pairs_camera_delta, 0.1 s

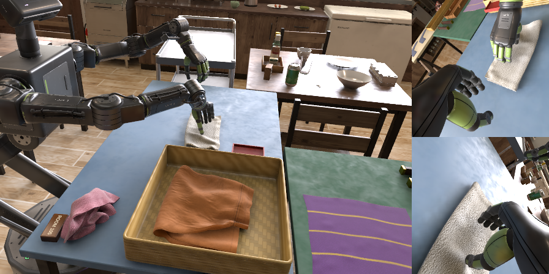R -14 -44 1297, 18 84 51, 7 -53 84, 64, tips 15 8 125, 21 86 125, 4 86 125, -12 87 122, -27 89 109. L -52 -249 1397, -5 85 53, -76 -38 52, 41, tips 15 -19 124, 21 -75 125, 4 -75 125, -12 -76 122, -28 -77 109. Base. Camera 667, 5 -85 -52

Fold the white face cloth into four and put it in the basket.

R: position x=+0 y=+3 z=+2 rotation rx=+0.0 ry=+0.0 rz=+0.1 grip=+1 thumb thumb_x=+0 thumb_y=+0 thumb_z=+0 index index_x=+0 index_y=+0 index_z=+0 middle middle_x=+0 middle_y=+0 middle_z=+0 ring ring_x=+0 ring_y=+0 ring_z=+0 little little_x=+0 little_y=+0 little_z=+0 | L: position x=+0 y=+0 z=+0 grip=+1 thumb thumb_x=+0 thumb_y=+0 thumb_z=+0 index index_x=+0 index_y=+0 index_z=+0 middle middle_x=+0 middle_y=+0 middle_z=+0 ring ring_x=+0 ring_y=+1 ring_z=+0 little little_x=+0 little_y=+0 little_z=+0 | base forward=+0 left=+0 turn_left=+0.0
